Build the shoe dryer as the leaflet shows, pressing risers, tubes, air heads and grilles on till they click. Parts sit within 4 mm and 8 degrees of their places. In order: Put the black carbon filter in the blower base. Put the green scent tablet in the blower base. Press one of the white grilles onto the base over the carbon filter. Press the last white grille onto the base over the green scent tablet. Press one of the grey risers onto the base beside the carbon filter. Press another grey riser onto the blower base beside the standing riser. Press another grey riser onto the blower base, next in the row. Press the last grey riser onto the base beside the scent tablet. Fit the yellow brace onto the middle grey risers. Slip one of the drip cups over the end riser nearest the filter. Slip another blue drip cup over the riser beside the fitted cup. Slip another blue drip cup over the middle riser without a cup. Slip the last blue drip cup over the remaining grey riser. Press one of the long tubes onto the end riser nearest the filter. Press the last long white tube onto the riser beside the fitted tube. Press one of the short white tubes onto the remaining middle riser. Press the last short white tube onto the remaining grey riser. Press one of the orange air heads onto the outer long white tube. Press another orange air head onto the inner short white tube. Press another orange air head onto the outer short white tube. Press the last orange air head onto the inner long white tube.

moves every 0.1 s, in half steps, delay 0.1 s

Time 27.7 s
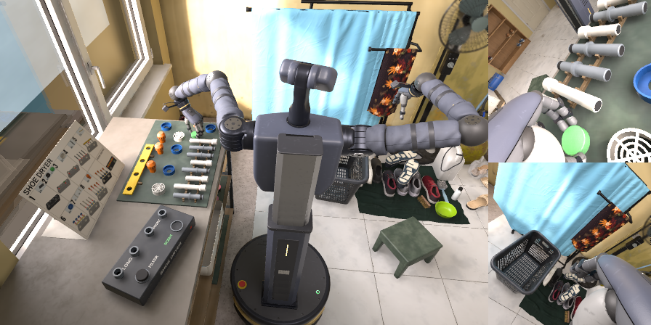C545 R662713542500600500513500599096t515488623i521606624m504606625r487607622l472604602e665661438 L427772580500600500420500561036t515478624i523427625m506427625r490460565l479461559e463685560

Lt501481495i499511498m500511497r500500497l501500498
Lr500500497l500500498
Lr500500497l500500498
Lr500500497l500500498
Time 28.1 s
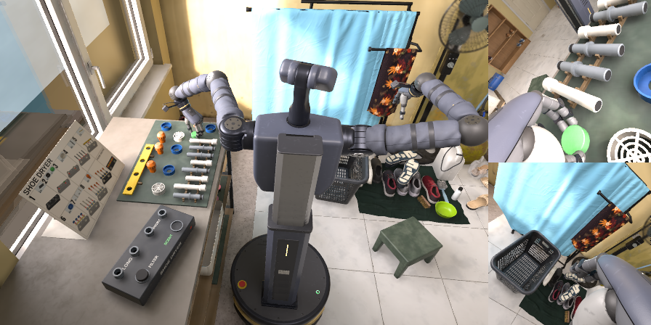C545 R662713542500600500513500599096t515488623i521606624m504606625r487607622l472604602e665661438 L427772580500600500420500561033t515476624i524429625m506428625r490460561l479460555e463685560

hold
Lr500499497l500499498
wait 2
Lr499499499l500499498
hold
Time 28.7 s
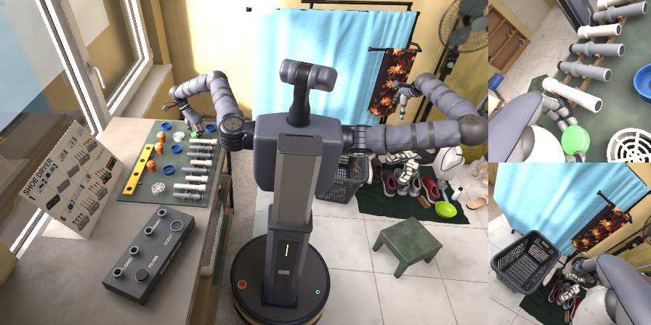C545 R662713542500600500513500599096t515488623i521606624m504606625r487607622l472604602e665661438 L427772580500600500420500561033t515477624i524429625m506428625r490458557l478459552e463685560

hold
L501474498r500499499
L500446493
L501432465500498500500
L499432433
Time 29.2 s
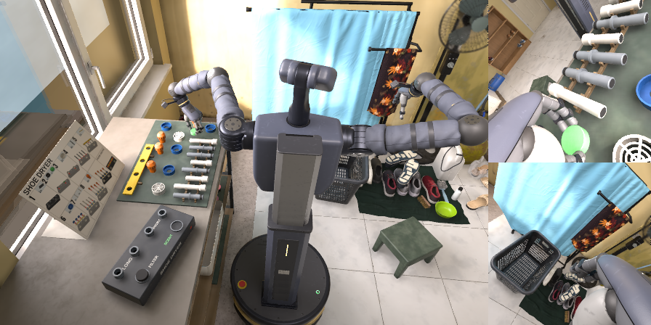C545 R662713543500600500513500599096t515488623i521606624m504606625r487607622l472604602e665661438 L427765579500600500420500560033t515477624i524429625m506428625r490457556l478459551e464681560

L497444411499496502500e525428487
L497460399499494502500e520434484
L496474394
L497480392499496502500
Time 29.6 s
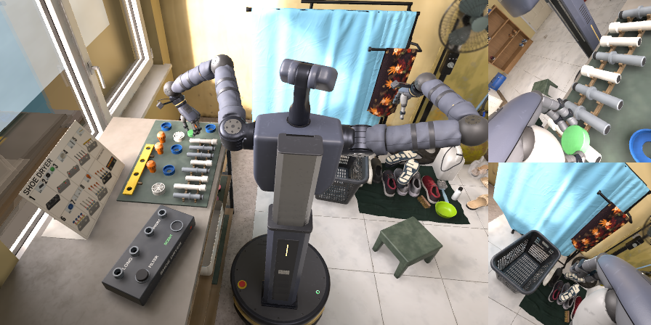C545 R662713542500600500513500599096t515488623i521606624m504606625r487607622l472604602e665661438 L426754559499600500418499558033t515477624i524429625m506428625r490457556l478459551e470666557

L498484390499494502500
L499484388
L498486390498496499500
L498488390498496499500
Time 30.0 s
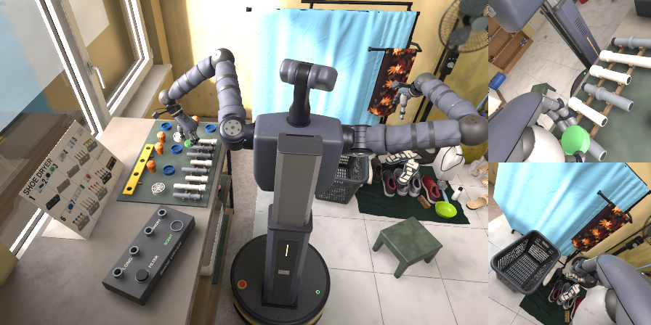C545 R662714542500600500513500599096t515488623i521606624m504606625r487607622l472604602e665661438 L426750536499600501417498555033t515477624i524429625m506428625r490457556l478459551e471658554

L497490387500496500500
L499490388500496500500
L501492390500496500500e460484482
L501496390e453484478
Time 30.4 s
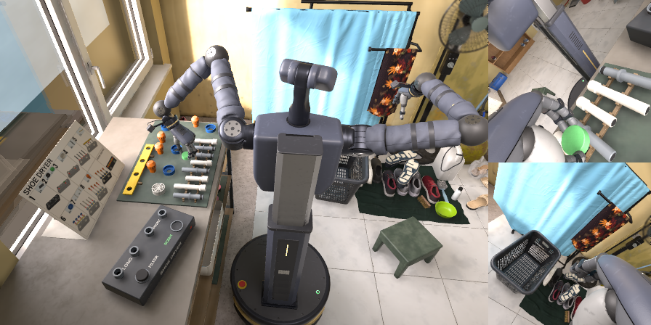C545 R662713542500600500513500599096t515488623i521606624m504606625r487607622l472604602e665661438 L426748512499600502415498552033t515477624i524429625m506428625r490457556l478459551e465653551

L501496390500496500500e444490477
L499498388e438496475
L499498388498496499500
L499498388498496499500
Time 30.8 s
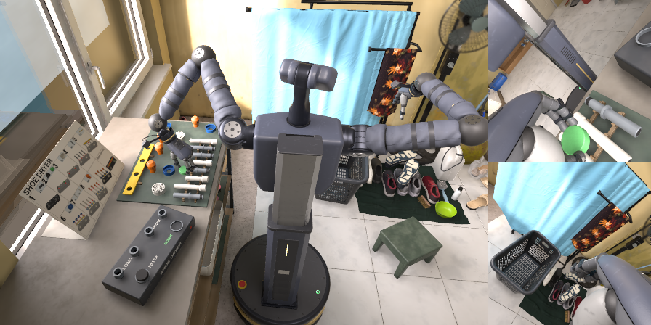C545 R662714542500600500513500599096t515488623i521606624m504606625r487607622l472604602e665661438 L426747488499600503413498550033t515477624i524429625m506428625r490457556l478459551e453650545

L497498387497494501500
L494498388497494501500
L494498388497496501500t502481495m500509498
L493500387497496501500
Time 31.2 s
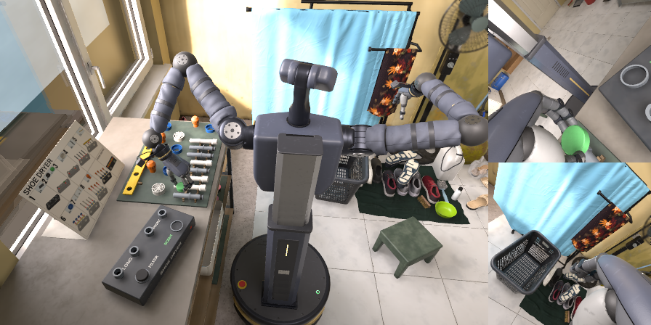C545 R662713542500600500513500599096t515488623i521606624m504606625r487607622l472604602e665661438 L426747461500600502411499546033t515477624i524429625m506428625r490457556l478459551e432653533

L494504388496494500500
L493506390496494500500
L494514400497496501500
L495522414497496501500
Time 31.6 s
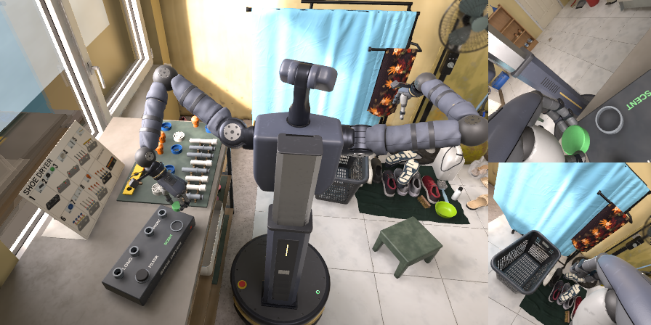C545 R662713542500600500513500599096t515488623i521606624m504606625r487607622l472604602e665661438 L425748440500600501410500543033t515477624i524429625m506428625r490457556l478459551e419658521

L496528439
L498528466498498499500
L500520486
hold
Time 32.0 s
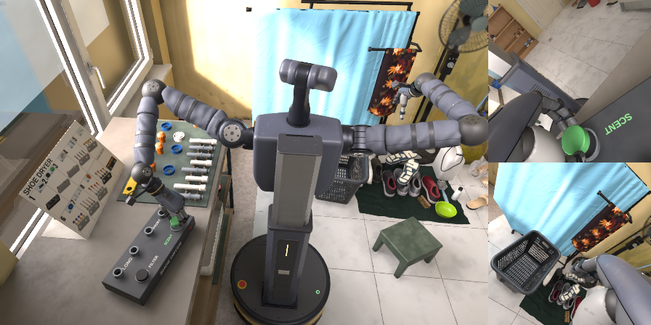C545 R662713542500600500513500599096t515488623i521606624m504606625r487607622l472604602e665661438 L425754429501600500409500541033t515477624i524429625m506428625r490457556l478459551e409666509

L500500500499500502500
hold
L499500502
L498502503
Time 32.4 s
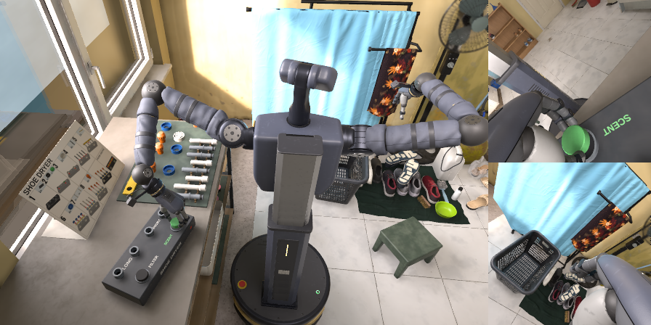C545 R662713542500600500513500599096t515488623i521606624m504606625r487607622l472604602e665661438 L425754428500600500409500541033t515477624i524429625m506428625r490457556l478459551e409666509

L498506503
L498510503
L499510502
L500510500
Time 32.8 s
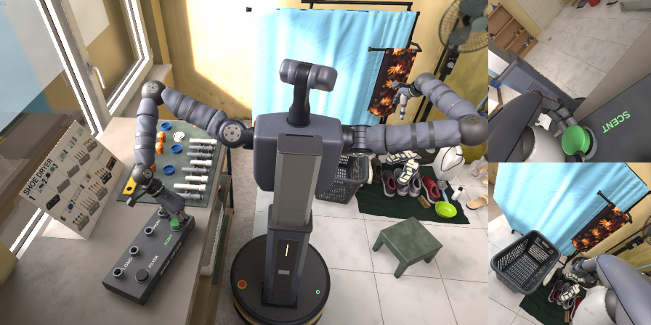C545 R662713542500600500513500599096t515488623i521606624m504606625r487607622l472604602e665661438 L424756429500600500409500541033t515477624i524429625m506428625r490457556l478459551e409666509

L501512498
L500512500
L500512500
L500512500
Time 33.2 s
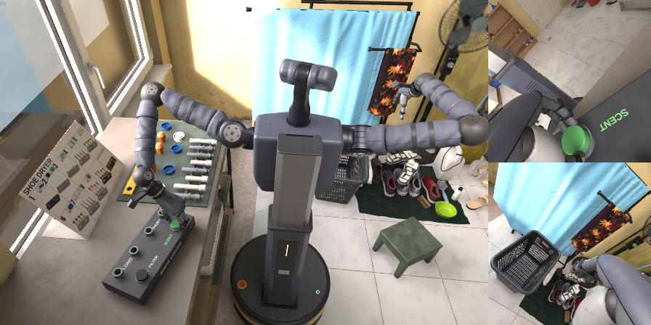C545 R662713542500600500513500599096t515488623i521606624m504606625r487607622l472604602e665661438 L424758429500600500409500541033t515477624i524429625m506428625r490457556l478459551e408667508

L500510500
L500500500
hold
hold
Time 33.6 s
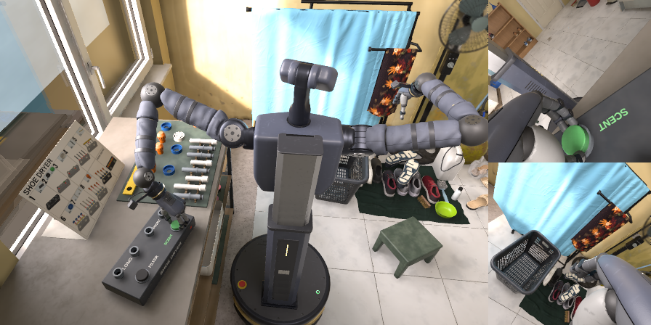C545 R662714542500600500513500599096t515488623i521606624m504606625r487607622l472604602e665661438 L424759429500600500409500541033t516477624i524429625m506428625r490457556l478459551e408668508

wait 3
L499500502t501483496m500508498
L499498502t501492498i499504499m500504499
Lt500501500i500499500m500499500
L500494500t500502500i500498500m500498500
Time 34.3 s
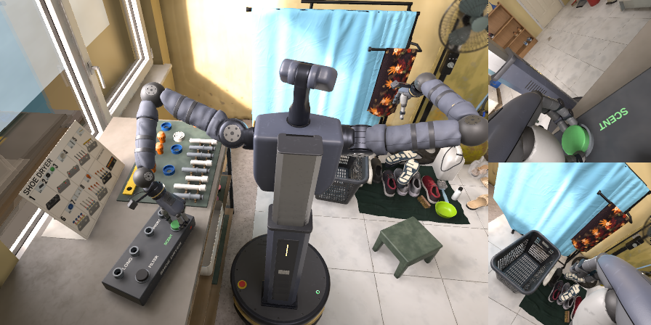C545 R662713542500600500513500599096t515488623i521606624m504606625r487607622l472604602e665661438 L424759429500600500409500541034t516477624i524429625m506428625r490457556l478459551e408667508

L500476500t500503500i500497500m500497500
L496456507500502500500t500500499i500499500m500499500
L482450536502506501500t500502500i500498500m500498500
L469458565502510501500t500511500i500489500m500490500r500502503l501502502
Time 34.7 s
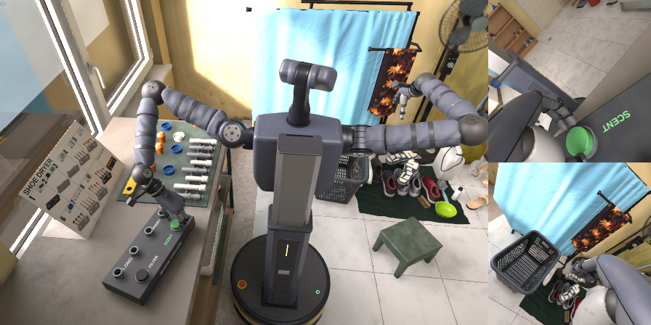C545 R662713542500600500513500599096t515488623i521606624m504606625r487607622l472604602e665661438 L424754430500600500409500541039t516480624i524426625m506425625r490457556l478459551e410665510

L460478586502512501500t499516501i500486500m500486500r500502506l500502505
L455496595500512500500i500488500r500502506l500501504
L452506595501510498500r500500503l500499504
L452508595503510499500r500500502l501500504
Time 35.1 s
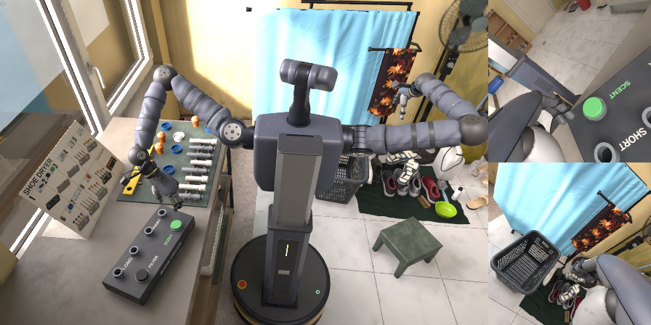C545 R662714542500600500513500599096t515488623i521606624m504606625r487607622l472604602e665661438 L416748447499600500413499549065t515493624i524413625m506413625r490460561l478461555e420657523

L452510595503508499500r500500502l501501504
L453512593501506498500r500501503
L452518592500508500500r500500502
L451524590500510500500r500500502
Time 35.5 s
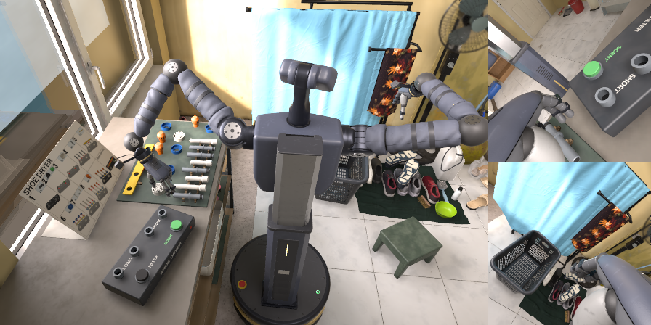C545 R662714542500600500513500599096t515488623i521606624m504606625r487607622l472604602e665661438 L406750467501600501416500554069t515496624i524411625m506411625r490460564l479461559e428657531

L457534577500510500500
L466540561499508502500
L478542538
L489538517502502501500
